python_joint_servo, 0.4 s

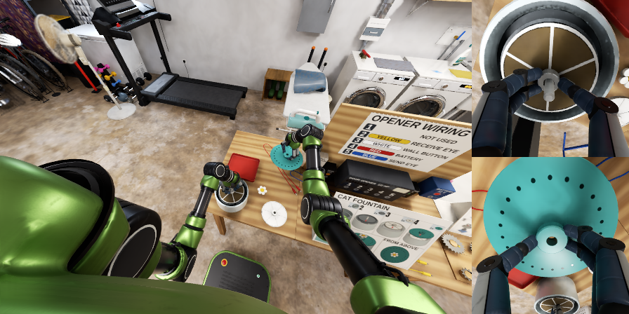R joints -8 40 59 28 -70 135, 738 -86 171, 0 0 -100, -64 -76 0, 33, tips 0 -25 144, 12 25 146, -12 26 146. L joints 0 -6 112 34 -84 123, 456 162 98, 0 0 -100, 51 -86 0, 19, tips 0 18 144, 12 -19 146, -12 -18 146. Torso joints 719. Base. Camera 106 24 896, 57 19 -80, 31 -95 0
right.servo_j([-0.131, 0.702, 1.029, 0.483, -1.214, 2.353])
right.gripper.move(0.033)
right.move_thumb(0.000, -0.025, 0.144)
right.move_index(0.012, 0.025, 0.146)
right.move_middle(-0.012, 0.026, 0.146)
left.servo_j([0.005, -0.107, 1.960, 0.592, -1.470, 2.151])
left.gripper.move(0.019)
left.move_thumb(0.000, 0.018, 0.144)
left.move_index(0.012, -0.019, 0.146)
left.move_middle(-0.012, -0.018, 0.146)
torso.move(0.719)
base.move(0.000, 0.000, 0.000)

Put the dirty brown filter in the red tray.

right.gripper.move(0.018)
right.move_thumb(0.000, -0.005, 0.137)
right.move_index(0.012, 0.007, 0.141)
right.move_middle(-0.012, 0.007, 0.141)
left.servo_j([0.006, -0.043, 2.085, 0.588, -1.627, 2.264])
left.gripper.move(0.004)
left.move_thumb(0.000, 0.005, 0.139)
left.move_index(0.012, -0.006, 0.141)
left.move_middle(-0.012, -0.006, 0.142)
